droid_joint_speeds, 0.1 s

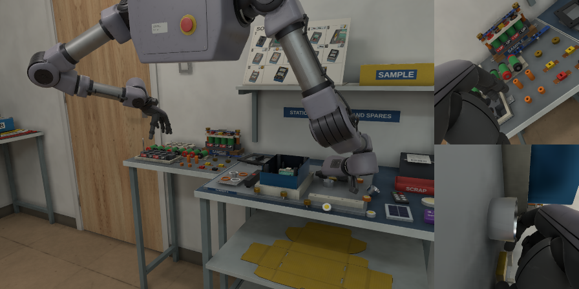R joints -5 26 77 101 -47 -151, 462 -315 19, 80 6 -59, 3 99 15, 23, tips 15 20 108, 23 73 110, 5 43 74, -11 40 66, -27 38 60. L joints -53 51 136 0 -46 51, 275 360 178, 0 0 -100, -100 0 0, 96, tips 15 12 123, 26 -105 124, 5 -106 125, -16 -106 122, -40 -102 103. Torso joints 569. Base. Camera -786 -520 451, 84 48 -23, 49 -87 -3

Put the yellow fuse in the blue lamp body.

[0.00, 0.00, 0.00, 0.00, 0.00, 0.00, 0.76, 0.000, 0.000, 0.000, 0.000, 0.000, 0.000, 0.000, 0.000, 0.000, 0.000, 0.000, 0.000, 0.000, 0.000, 0.000, 0.00, 0.00, 0.00, 0.00, 0.00, 0.00, 0.00, 0.000, 0.000, 0.000, 0.000, 0.000, 0.000, 0.000, 0.000, 0.000, 0.000, 0.000, 0.000, 0.000, 0.000, 0.000, 0.000, 0.000, 0.000, 0.00]
